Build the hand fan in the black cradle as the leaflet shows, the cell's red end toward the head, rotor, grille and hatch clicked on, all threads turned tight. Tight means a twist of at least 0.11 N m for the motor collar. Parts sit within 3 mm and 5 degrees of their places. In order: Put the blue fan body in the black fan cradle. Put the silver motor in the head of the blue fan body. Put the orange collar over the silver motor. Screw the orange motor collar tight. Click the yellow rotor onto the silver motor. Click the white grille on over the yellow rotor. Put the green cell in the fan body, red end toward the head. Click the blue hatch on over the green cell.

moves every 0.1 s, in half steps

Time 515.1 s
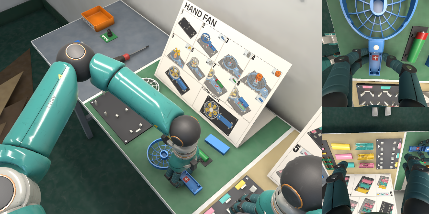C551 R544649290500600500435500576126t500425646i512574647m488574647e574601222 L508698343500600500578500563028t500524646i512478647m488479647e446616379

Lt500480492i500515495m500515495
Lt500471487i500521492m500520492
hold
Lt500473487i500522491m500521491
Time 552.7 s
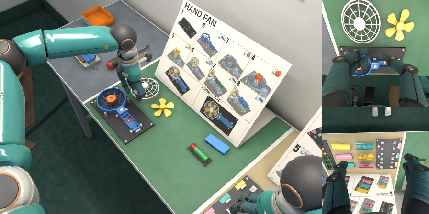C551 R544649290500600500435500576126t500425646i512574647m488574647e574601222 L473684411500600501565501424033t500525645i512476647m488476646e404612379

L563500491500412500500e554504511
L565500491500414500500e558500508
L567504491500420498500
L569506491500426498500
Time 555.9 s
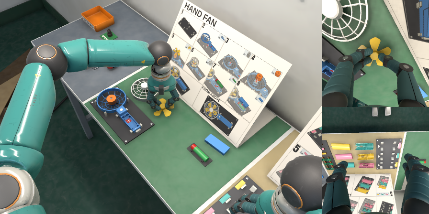C551 R544649290500600500435500576126t500425646i512574647m488574647e574601222 L494697408500600500600500497012t500515645i512486647m488485646e426619383

L496482501
L490464501
L466452505500496498500
L437450509
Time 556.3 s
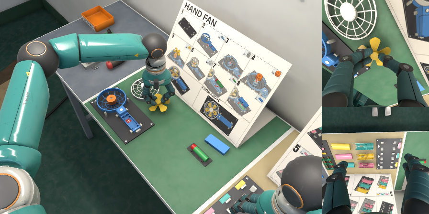C551 R544649290500600500435500576126t500425646i512574647m488574647e574601222 L489689409500600500600500498012t500515645i512487647m488485646e422616382

L413458512500494500500
L403468513500494500500
L397476516500494500500
L395484516498494502500
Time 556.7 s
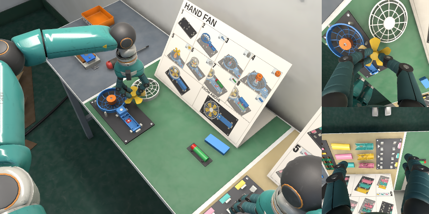C551 R544649290500600500435500576126t500425646i512574647m488574647e574601222 L471683412501600501600499502012t500515645i512487647m488485646e403612379

L399492514498494502500
L409498512500494500500
L433506509500496500500
L460516505
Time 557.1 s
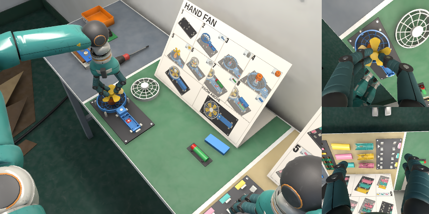C551 R544649290500600500435500576126t500425646i512574647m488574647e574601222 L451683415500600500600500506012t500515645i512487647m488485646e390610374

L482516504
L494510503
hold
hold
hold
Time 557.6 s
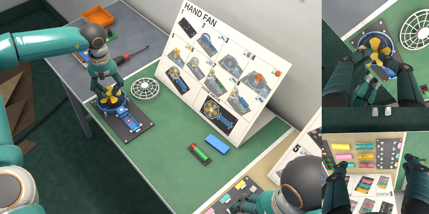C551 R544649290500600500435500576126t500425646i512574647m488574647e574601222 L449685415500600500600500506012t500515645i512487647m488485646e389610373

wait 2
L502502500502502498500
L504506499501504494500
L502508500
L500510500
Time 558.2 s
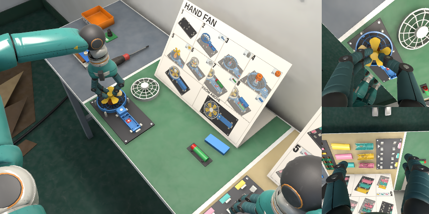C551 R544649290500600500435500576126t500425646i512574647m488574647e574601222 L450686415503600501600497504012t500515645i512487647m488485646e388610373

L500512500
L500514500
L500516500
L500518500
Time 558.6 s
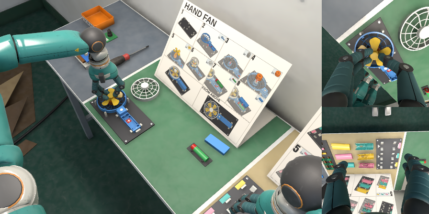C551 R544649290500600500435500576126t500425646i512574647m488574647e574601222 L450688415503600501600497504012t500515645i512487647m488485645e388610373

L500524500
L500530500
L498532500
L498532500
hold
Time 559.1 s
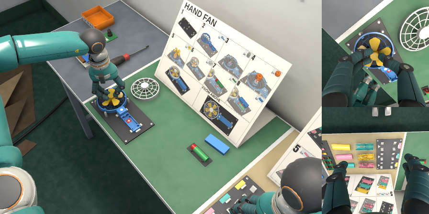C551 R544649290500600500435499576126t500425646i512574647m488574647e574601222 L450689415503600501600497504012t500515644i512487646m488484644e389611373

hold
L498524500
L498516500
L498508500
L498502500
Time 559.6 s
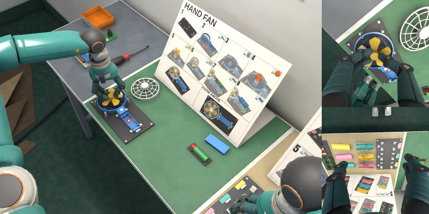C551 R544649290500600500435500576126t500425646i512574647m488574647e574602222 L450689415503600501600497504012t500515644i512487646m488485645e389611373

L500496500
L500494500
L500494500
hold
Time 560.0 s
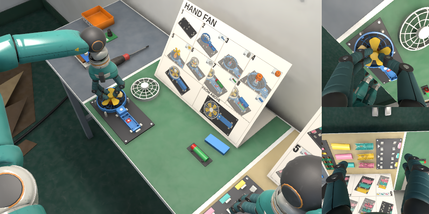C551 R544649290500600500435500576126t500425646i512574647m488574647e574601222 L450688415503600501600497504012t500515645i512487647m488485645e388611373

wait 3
L500502500t500495498i500505498m500503499
L500504500t500499500i500501500m500501500
L500506500t500502500i500498500m500498500
Lt500503500i500497500m500497500
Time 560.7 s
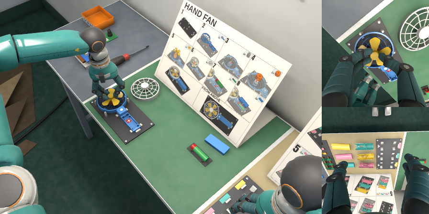C551 R544649290500600500435500576126t500425646i512574647m488574647e574601222 L450688415503600501600497504015t500516645i512486647m488484646e388611373

Lt500504500i500496500m500496500
L500500500t500505500i500493500m500495500
L500498500
L500494500t500504500i500494500m500497501
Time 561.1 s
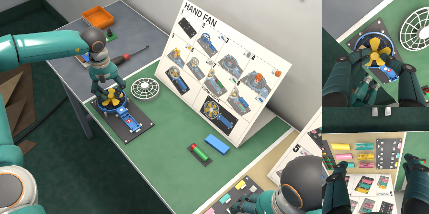C551 R544649290500600500435500576126t500425646i512574647m488574647e574601222 L450688415503600501600497504025t500521645i512480647m488479646e388611373

L502484500500502500500t500511501i500489500m500490501
L506472503t500519501i500482500m500482501
L526472515500506500500t500525500i500476500m500475500
L548480526500512502500t500527500i500473500m500472500e549502522
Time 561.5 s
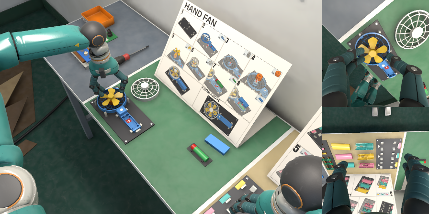C551 R544649290500600500435500576126t500425646i512574647m488574647e574601222 L452683417503600501600497502058t500538646i512463647m488463647e390610374

L572492537501518504500t500524500i500472500m500472500e577506530
L587500545500522502500t500520499i500480499e597512533
L589512546498524502500t500512499m500489499
L581520543500520502500
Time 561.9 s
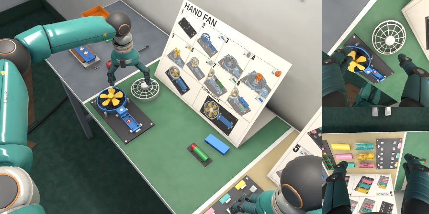C551 R544649290500600500435500576126t500425646i512574647m488574647e574601222 L469683426501600499599499486111t500564646i512437647m488436647e410613381

L557526531502514502500
L533526518
L513518508502502500500
L504510501
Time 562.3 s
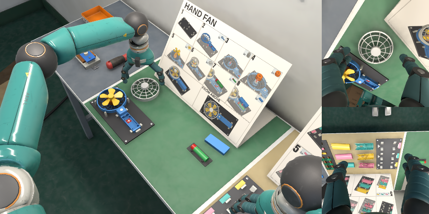C551 R544649290500600500435500576126t500425646i512574647m488574647e574601222 L478688430500600500598500480114t500566645i512435646m488435647e421617382

hold
hold
L498500500
hold
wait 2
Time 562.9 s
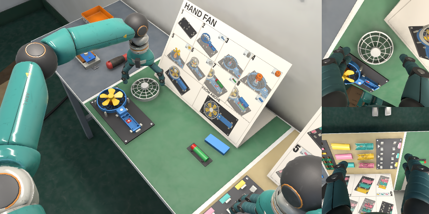C551 R544649290500600500435500576126t500425646i512574647m488574647e574601222 L478689430500600500598500480114t500566645i512435646m488435647e421617382

L500510500
L498520500
L498530500
L500532500t500494500i500505500m500504500
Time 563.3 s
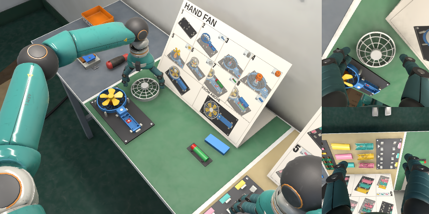C551 R544649290500600500435500576126t500425646i512574647m488574647e574601222 L478693430500600500598500480114t500566645i512436646m488435647e421619383

L500530500t500493500m500505500
L500526500i500505500m500505500
L500518500i500506500m500505500
L500510500t500503500i500506500m500505500
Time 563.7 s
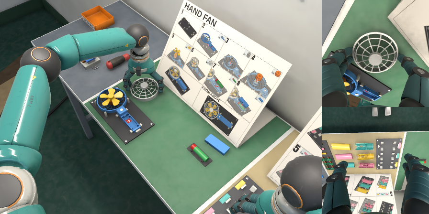C551 R544649290500600500435500576126t500425646i512574647m488574647e574601222 L478698430500600500598500480101t500560645i512442646m488441647e421621383

Lt500504500i500506500m500505500
L500502500i500500501m500505500
Li500499500m500505500
Lm500505500
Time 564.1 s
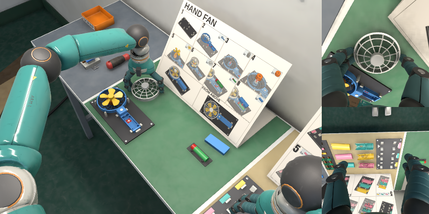C551 R544649290500600500435500576126t500425646i512574647m488574647e574601222 L478699430500600500598500480102t500564645i512444647m488447646e422622383

Lm500505500
Lt500490501i500505500m500505500
Lt500474501i500516501m500515500
Lt500460499i500527500m500526499
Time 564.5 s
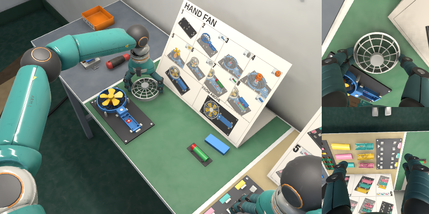C551 R544649290500600500435500576126t500425646i512574647m488574647e574601222 L478699430500600500598500480096t500560645i512447647m488447646e422622383

Lt500458496i500529498m500533497
Lt500458495i500531497m500535496
L500496500
L500476500
L495454497m500536496
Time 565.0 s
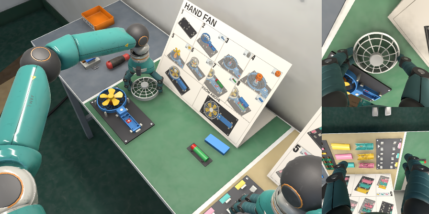C551 R544649290500600500435500576126t500425646i512574647m488574647e574601222 L478697430500600500598500480095t500559645i512447647m488447646e421621383

L478438489
L459434479500502500500
L435448469
L415470457
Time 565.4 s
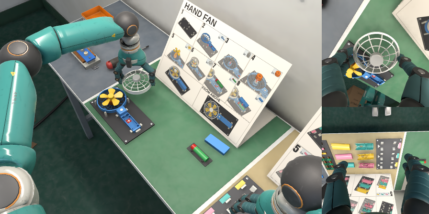C551 R544649290500600500435500576126t500425646i512574647m488574647e574601222 L472685427500600501598500479095t500559645i512447647m488447646e410614381

L402492451498502500500
L407506452
L433518465
L459524479
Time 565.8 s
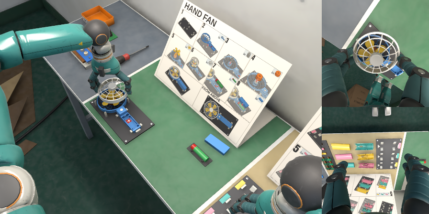C551 R544649290500600500435500576126t500425646i512574647m488574647e574601222 L451684416500600501598500478095t500559645i512447647m488447646e390610374

L481520491
L496512499
hold
hold
